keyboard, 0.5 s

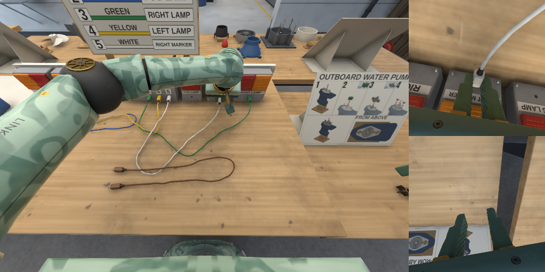R 468 300 131, -2 99 14, -98 0 -20, 30. L 61 368 457, 1 87 50, -100 -1 4, 13. Base. Head 0 53. Camera 426, 0 80 60, 100 0 0

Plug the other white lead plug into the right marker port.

L> f8 w2 q1 x13
